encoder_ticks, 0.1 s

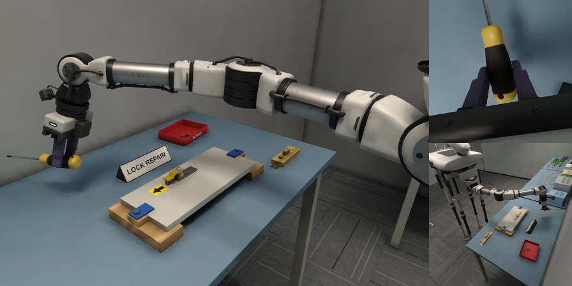R joints -1 93 -88 48 -85 76 -166, 890 358 105, 15 28 -95, 60 -79 -14, 33. Torso joints 593. Base. Camera 163 506 459, 68 -59 -43, -65 -76 1
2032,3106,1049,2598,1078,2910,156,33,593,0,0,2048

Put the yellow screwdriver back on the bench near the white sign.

2016,3061,1037,2566,1071,2879,113,0,593,0,0,2048
